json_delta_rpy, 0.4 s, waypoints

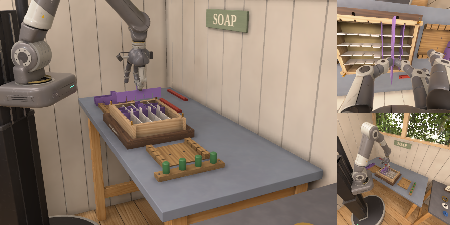R 400 278 189, -7 10 -99, -59 80 12, 0, tips 0 -13 175, 30 95 176, 0 9 177, -30 95 176. Base. Camera 886 -1234 575, -21 93 -31, 98 22 -2

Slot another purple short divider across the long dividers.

{"arm": {"position": {"x": 48.5, "y": -58.1, "z": -17.0}, "rotation": {"roll": -0.4, "pitch": -0.1, "yaw": -0.1}, "thumb": {"thumb_x": 0.0, "thumb_y": 12.0, "thumb_z": -5.4}, "index": {"index_x": 0.0, "index_y": -0.1, "index_z": 0.1}, "middle": {"middle_x": 0.0, "middle_y": -18.0, "middle_z": -9.6}, "ring": {"ring_x": 0.0, "ring_y": -1.0, "ring_z": 0.2}}}
